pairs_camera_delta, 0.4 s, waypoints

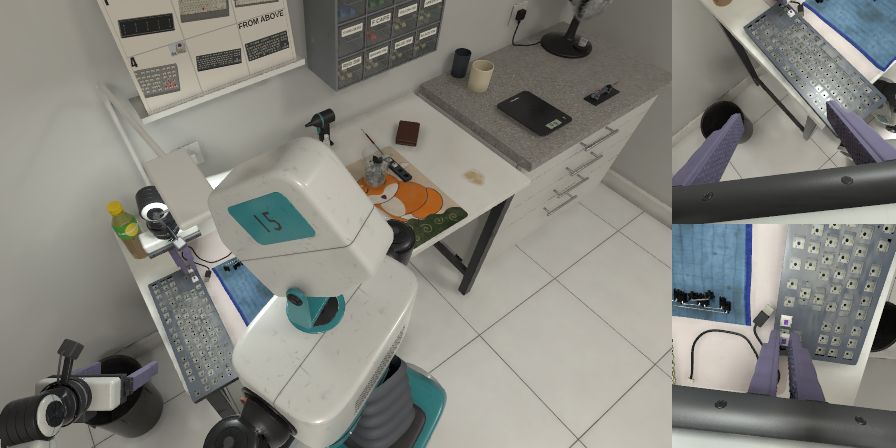R -392 113 1146, 3 61 79, -85 43 -30, 11. L -424 290 861, 1 6 100, 100 -2 -1, 104. Base. Camera 1021, -1 -62 -78

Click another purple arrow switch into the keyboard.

R: position x=+0 y=+11 z=+16 rotation rx=-0.2 ry=-0.4 rz=+0.4 grip=-11 | L: position x=+0 y=+0 z=+0 | base forward=+0 left=+0 turn_left=+0.0
